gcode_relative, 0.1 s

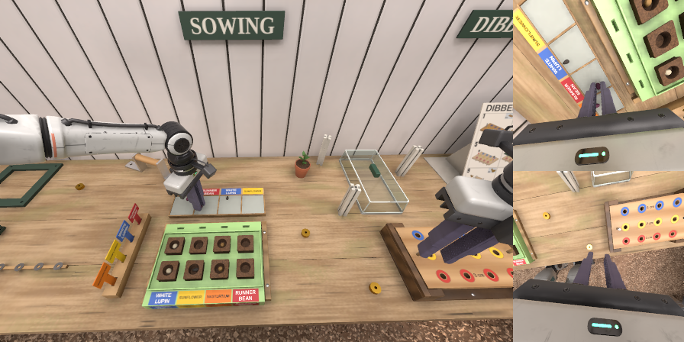R 299 -330 195, 0 0 -100, -28 -96 0, 27. L 519 182 28, 0 0 -100, -93 36 0, 11. Base. Head 0 46. Camera 151 0 561, 69 0 -72, 0 -100 0

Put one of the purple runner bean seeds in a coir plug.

T2 G91 G1 X-1.0 Y-0.5 Z10.0 A0.0 B0.0 C0.0 S9.1
